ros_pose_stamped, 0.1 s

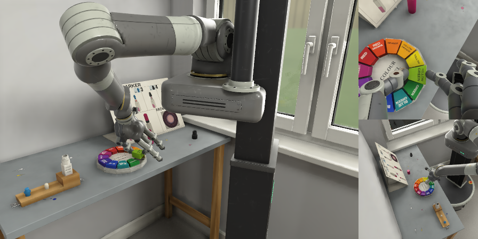R 371 -66 66, 2 -45 -89, -99 -12 4, 37, tips 0 -33 175, 30 95 177, 0 27 177, -30 101 174. Camera -166 835 541, 35 -88 -31, -93 -37 1
pose: {position: {x: 0.3714, y: -0.0665, z: 0.0665}, orientation: {x: 0.731, y: -0.641, z: 0.163, w: 0.168}}
gripper: {position: 0.0366}
thumb: {thumb_x: 0.0000, thumb_y: -0.0332, thumb_z: 0.1754}
index: {index_x: 0.0303, index_y: 0.0945, index_z: 0.1767}
middle: {middle_x: 0.0000, middle_y: 0.0267, middle_z: 0.1771}
ring: {ring_x: -0.0303, ring_y: 0.1009, ring_z: 0.1742}

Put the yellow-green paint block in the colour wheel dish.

pose: {position: {x: 0.3718, y: -0.0660, z: 0.0661}, orientation: {x: 0.731, y: -0.640, z: 0.162, w: 0.169}}
gripper: {position: 0.0217}
thumb: {thumb_x: 0.0000, thumb_y: -0.0238, thumb_z: 0.1727}
index: {index_x: 0.0303, index_y: 0.0944, index_z: 0.1767}
middle: {middle_x: 0.0000, middle_y: 0.0131, middle_z: 0.1731}
ring: {ring_x: -0.0303, ring_y: 0.1010, ring_z: 0.1741}
